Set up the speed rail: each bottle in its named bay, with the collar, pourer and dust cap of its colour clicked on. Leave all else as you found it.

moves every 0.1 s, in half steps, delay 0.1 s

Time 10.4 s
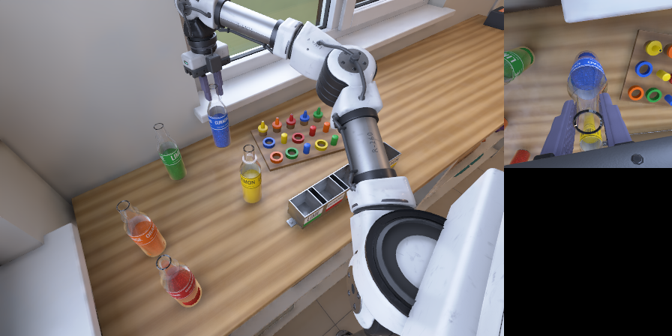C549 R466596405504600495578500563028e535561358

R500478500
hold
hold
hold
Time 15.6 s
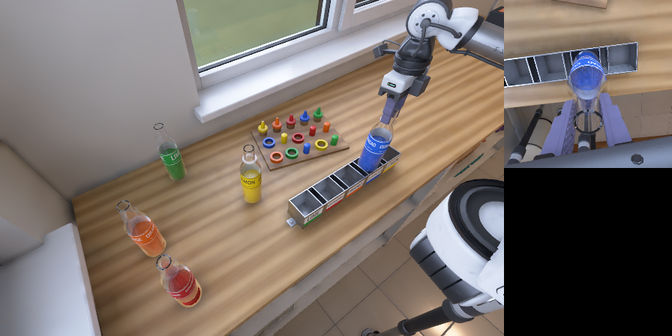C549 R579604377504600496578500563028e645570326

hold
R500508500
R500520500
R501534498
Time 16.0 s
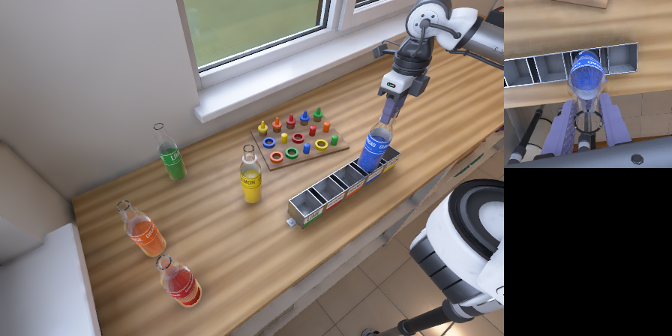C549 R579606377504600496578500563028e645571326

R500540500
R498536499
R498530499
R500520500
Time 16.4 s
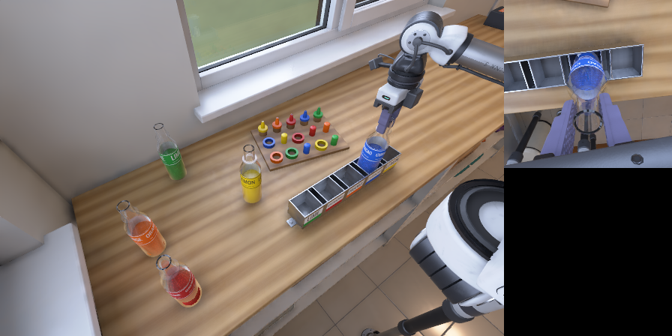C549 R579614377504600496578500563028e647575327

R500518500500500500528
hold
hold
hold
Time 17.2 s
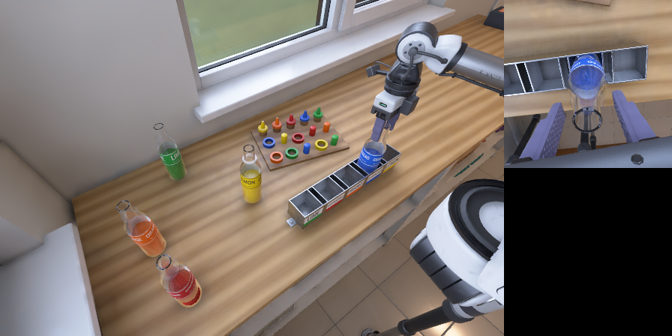C549 R579617377504600496578500563056e647576327

hold
hold
R500484500
R498466499
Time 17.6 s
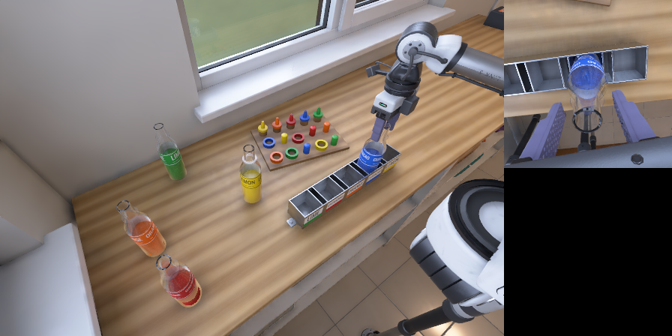C549 R579617377504600496578500563056e647576327

R488450498e489466504
R471448494
R438462487
R409484481
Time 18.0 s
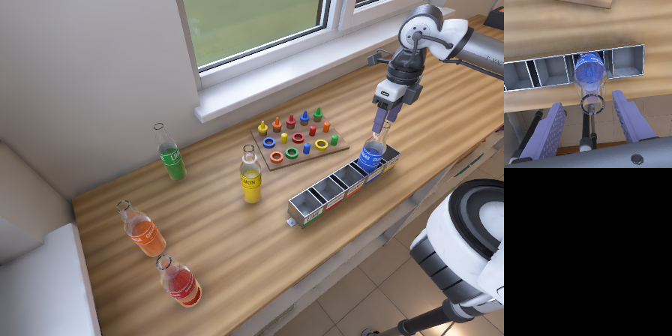C549 R574607376504600496578500563056e643569330

R391494477e446466559
R387496476e437464560
R387496476499500502500e430464559
R387496476e425468559
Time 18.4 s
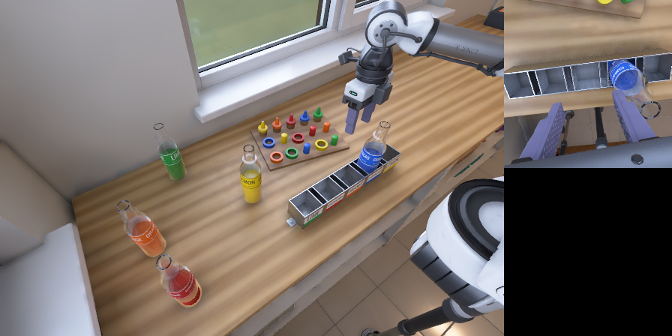C549 R552605371504600496577499563056e630562342

R387496476e419468557
R386496475e412488565
R386498475e404506568
R387498476
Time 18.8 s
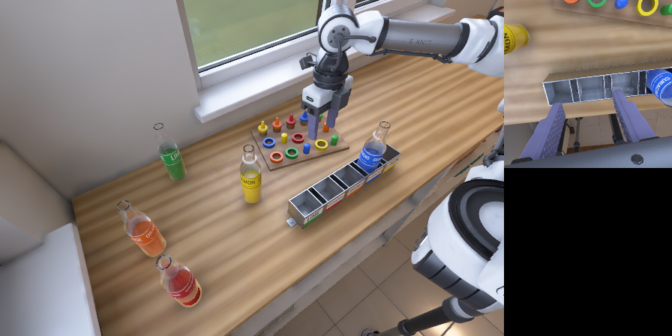C549 R529604367504600495578500563056e612558356

R387498476
R387496476e391508547
R390500476e389518543
R396502478
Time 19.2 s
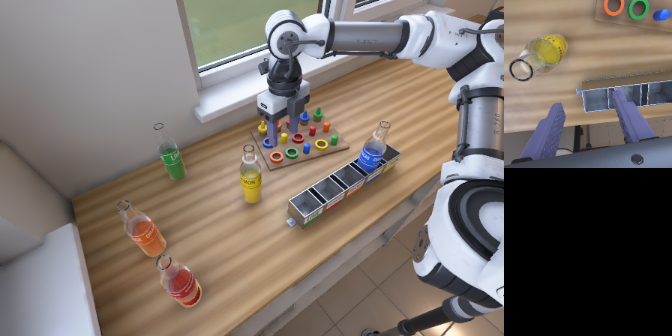C549 R505604362504600495577500563056e589559366

R420500483
R448498488
R475500495
R493500499500500500500
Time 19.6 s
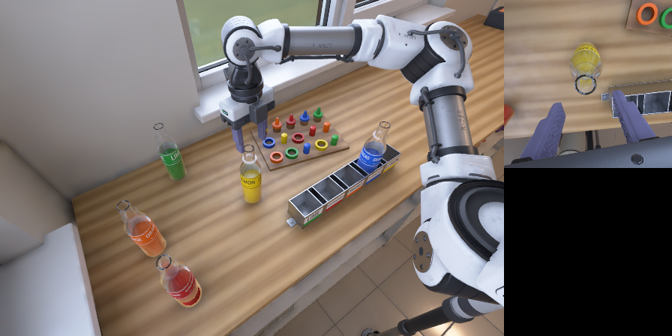C549 R490604359504600495578500563056e577559367

R500500500
hold
hold
R499508510
R500522518
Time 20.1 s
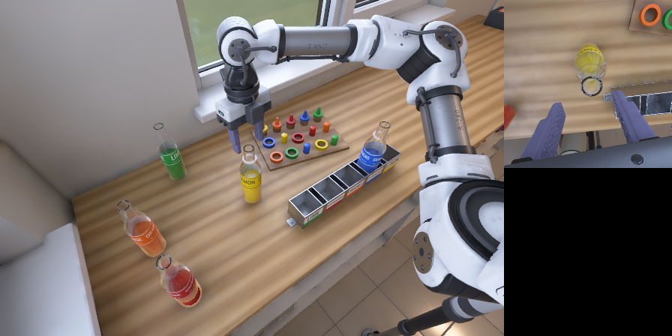C549 R490604359504600495578500563056e577559367

R502544517
R501560508
R500558500
R500542500500500500460
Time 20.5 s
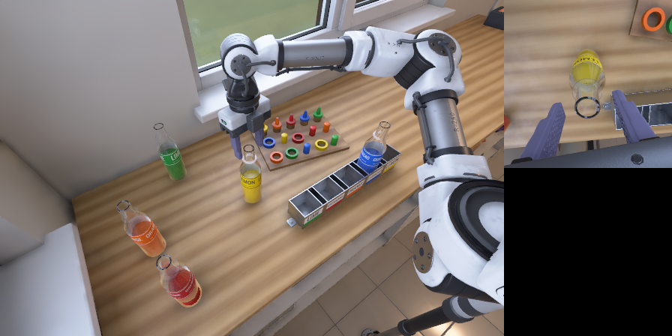C549 R490615362504600495578500563056e577564370

R500524500500500500460
R500510500500500500460
hold
R500500500500500500460
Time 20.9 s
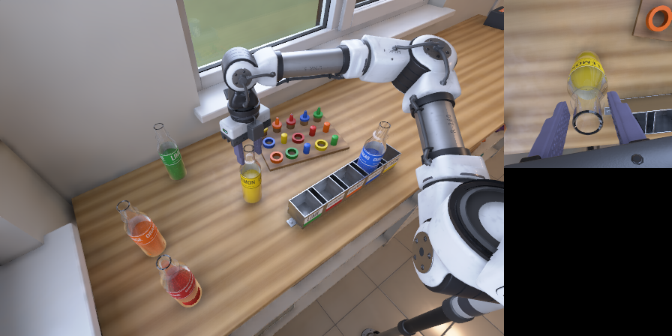C549 R490618362504600495578500563030e577566370

R500500500500500500470
hold
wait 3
R500488500
R500474500
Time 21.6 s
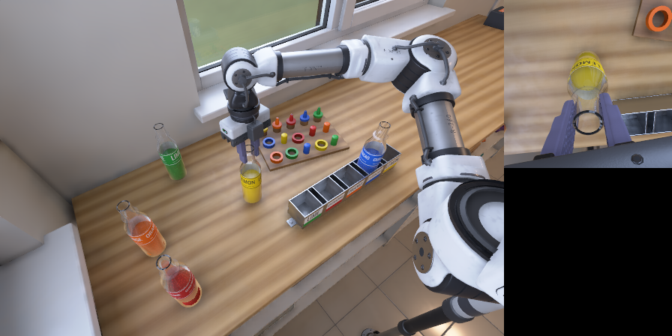C549 R490618362504600495578500563028e577565370

R500450500
R500428500e499464486
R500416500e497460485
R500420500e497462485
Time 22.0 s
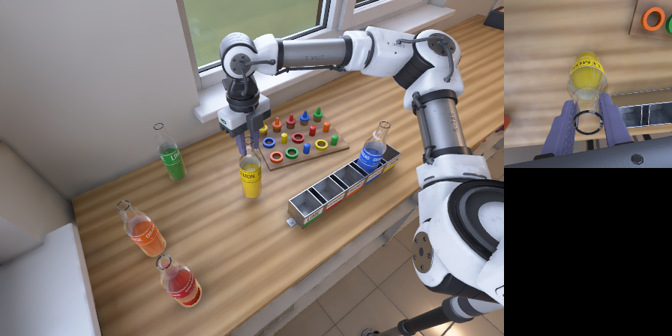C549 R490607362504600495578500563028e577559368

R500442500
R500462500
R500482500
hold
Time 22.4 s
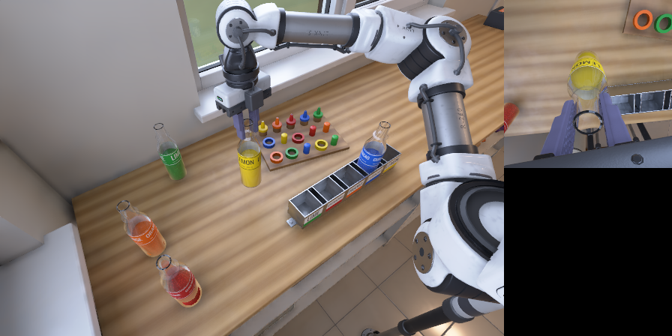C549 R490597362504600495577500563028e576556366

hold
hold
B497499499
B494497499
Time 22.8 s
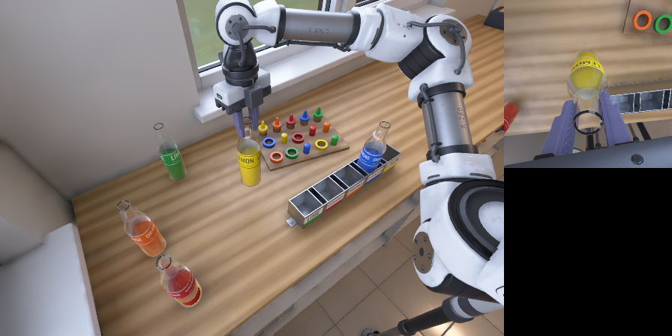C549 R490596362504600495577500563028e576556366

hold
hold
hold
hold
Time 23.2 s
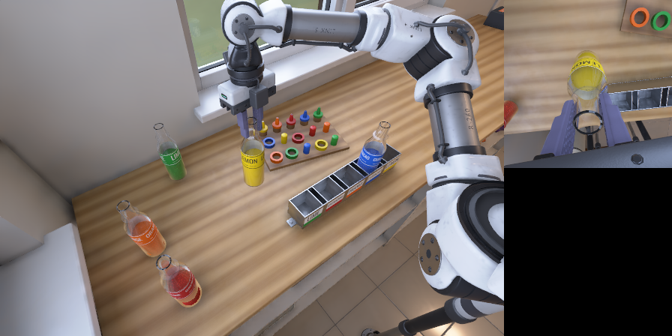C549 R492596361504600495578500563028e578556365

hold
hold
hold
R515498507
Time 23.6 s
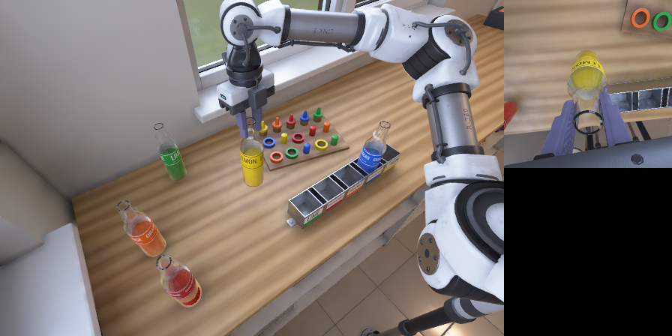C549 R492596361504600495578500563028e578556365

R534496515
R562496528
R586498538
R601498545
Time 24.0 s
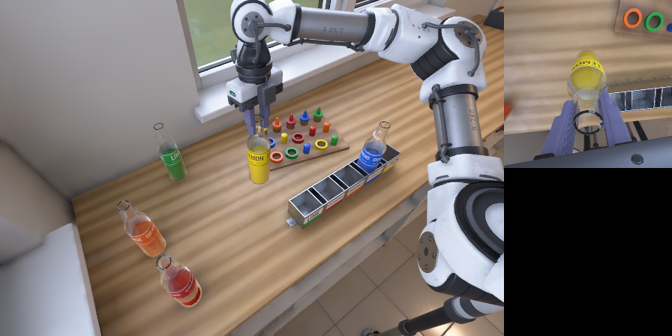C549 R501596365504600495578500563028e589558365

R603496544
R602496546e589516475
R602498546e584516471
R604496547e581520468
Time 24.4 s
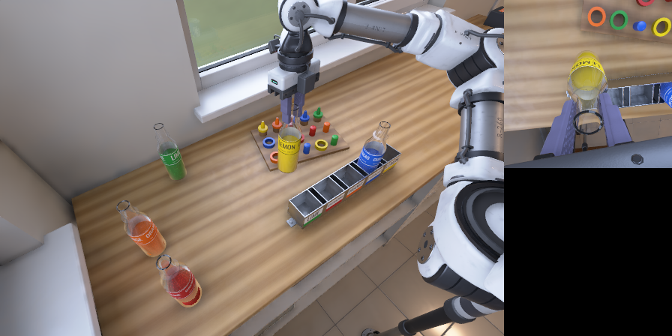C549 R522596375504600495578500563028e607562360

R605498546e572522469
R604498547e570514462
R604498547e567494451
R604496547e561490449
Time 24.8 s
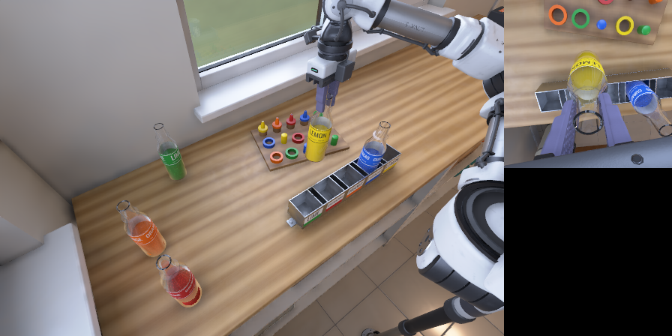C549 R544597384504600495578500563028e622565352

R605496546e553500455
R605498546
R605498543
R607498531e543514461
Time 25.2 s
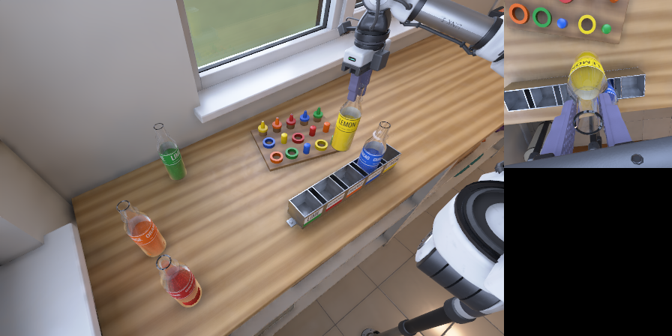C549 R566597393504600495578500563028e632567344

R608500514e547490440
R605502486
R593502466e554530441
R566502461e543554463
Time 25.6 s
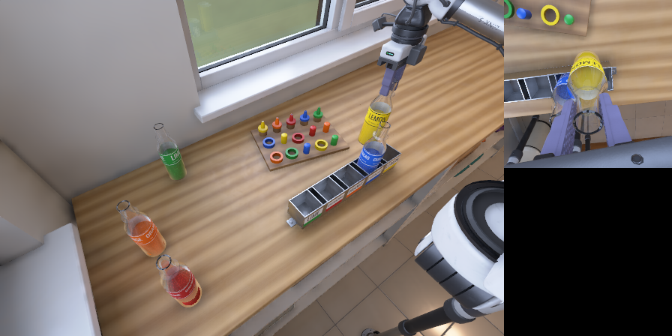C549 R587597394504600495578500563028e643569331

R540502471e528546479
R517498483e513524490
hold
hold
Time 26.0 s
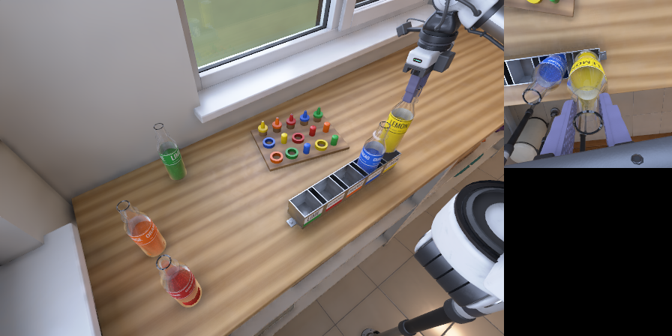C549 R595598389504600495578500563028e647575329

hold
hold
hold
hold
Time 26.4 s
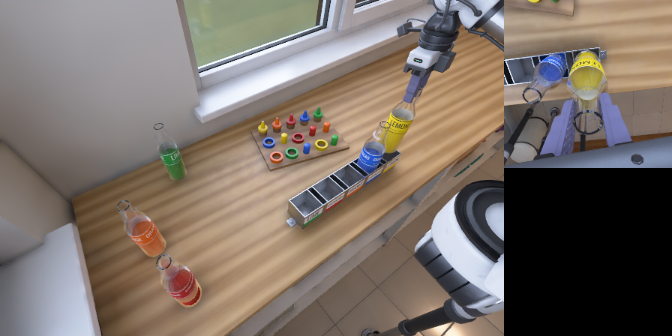C549 R595598389504600495578500563028e646575329

R503506497
R504514495
R504520495
R501520496
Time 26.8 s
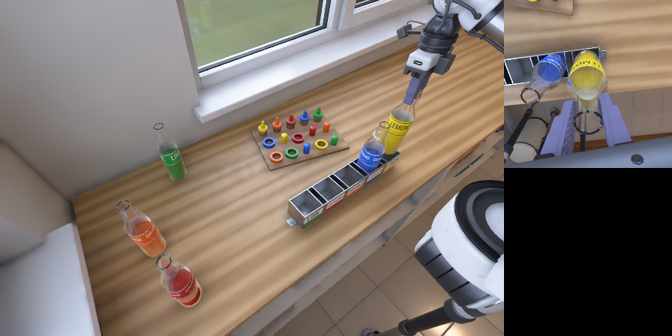C549 R595600388504600495578500563028e647577328

R500520497
R500518500e505500491
R500510500
hold
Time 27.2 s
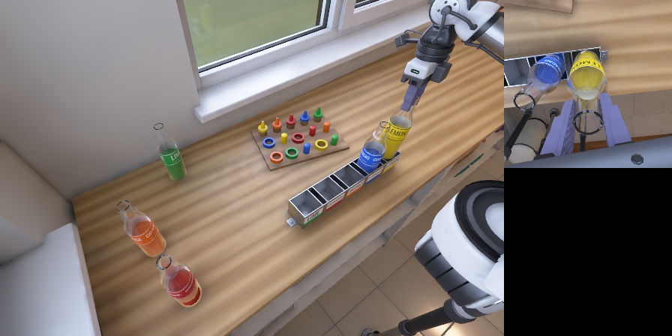C549 R596605388504600495578500563028e648578327

hold
hold
R500508500
R500520500
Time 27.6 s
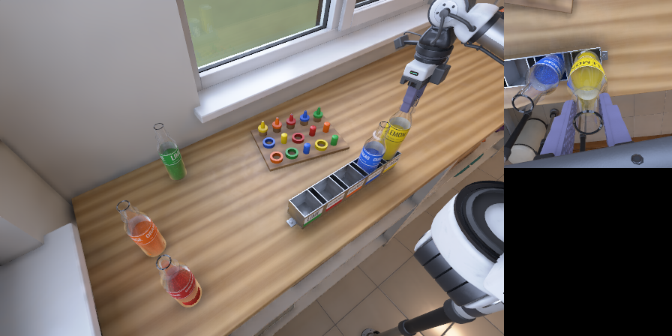C549 R595605388504600495578500563028e648578327

R500534500
R500538500e508510491
R500538500e508508491
R501530498e505508494
